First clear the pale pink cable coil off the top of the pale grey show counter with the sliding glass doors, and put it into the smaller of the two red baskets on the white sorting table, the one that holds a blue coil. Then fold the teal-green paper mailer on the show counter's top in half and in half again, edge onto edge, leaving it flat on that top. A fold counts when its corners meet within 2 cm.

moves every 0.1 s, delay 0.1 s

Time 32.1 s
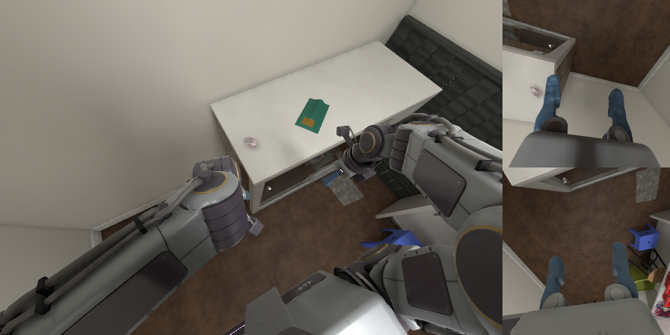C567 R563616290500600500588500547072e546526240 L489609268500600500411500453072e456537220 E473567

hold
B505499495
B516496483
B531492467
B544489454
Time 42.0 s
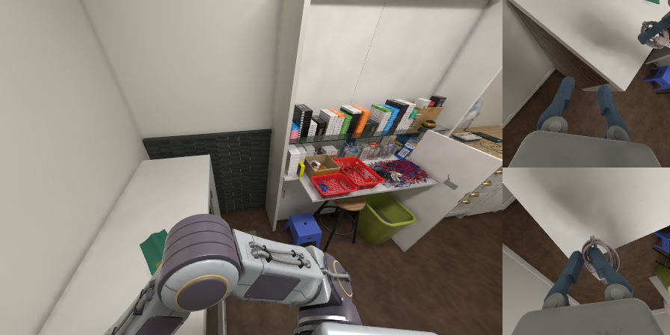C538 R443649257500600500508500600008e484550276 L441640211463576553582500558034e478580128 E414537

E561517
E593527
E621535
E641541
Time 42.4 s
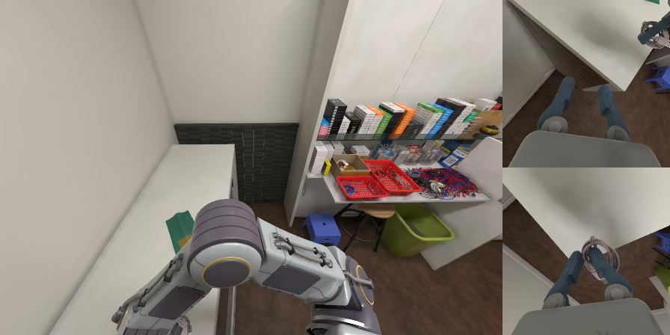C540 R448652263500600500522500597008e491552276 L438642217471576558589500545034e463583130 E427541

E652544
E654544
E646542
E628537
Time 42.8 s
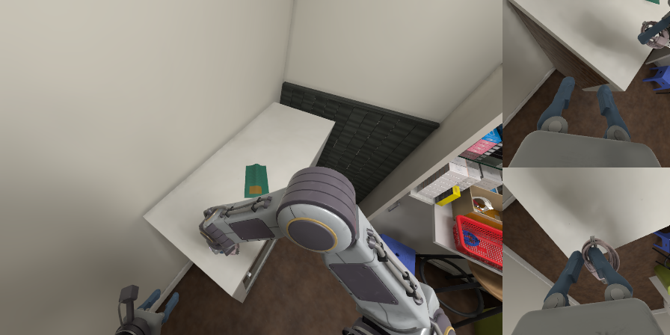C550 R477649287500600500575500566008e520550272 L443640255510576564599500485034e412580170 E468553

E602529
E569520
hold
hold
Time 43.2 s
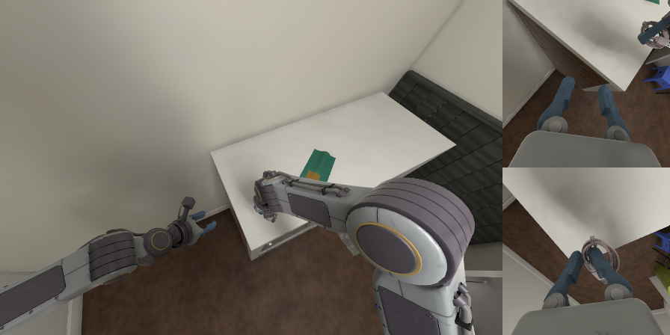C559 R513648291500600500598500519008e542549257 L467638281541576550578500437034e398579223 E492560

hold
hold
hold
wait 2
B498498498
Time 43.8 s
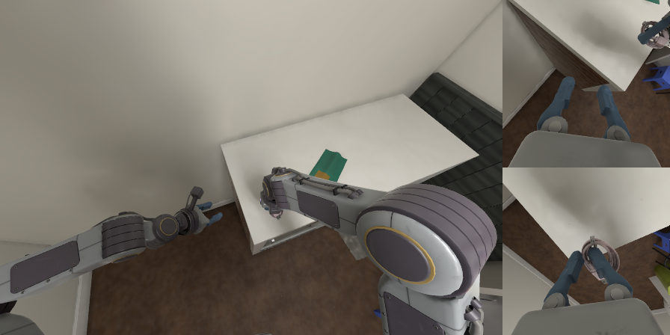C560 R519644293500600500600500510008e545545256 L472634287545576546571500430034e397575236 E494560

B494491492
B489480482
B483470471
B477461462
